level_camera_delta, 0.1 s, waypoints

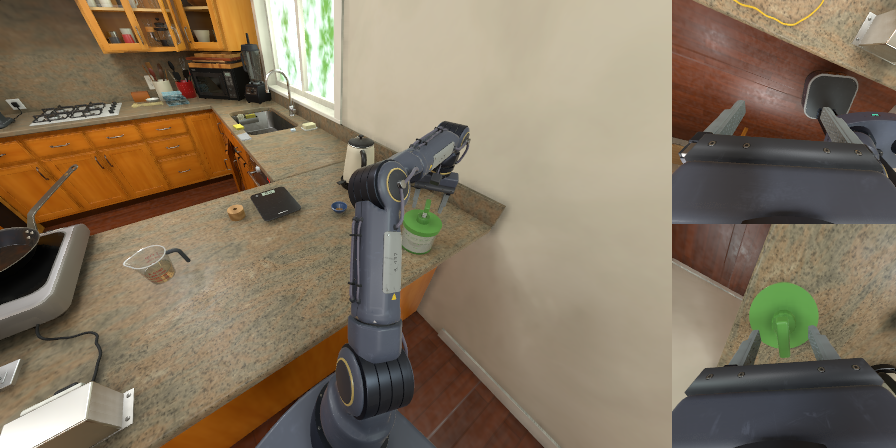R 297 437 586, 0 100 0, -93 0 38, 69. L -584 380 -211, 0 100 0, 67 0 74, 110. Base. Head -48 41. Camera 1523, 0 66 75, 100 0 0

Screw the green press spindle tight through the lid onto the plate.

R500501500500441500500 L500500500500500500500 B500500500 E505500
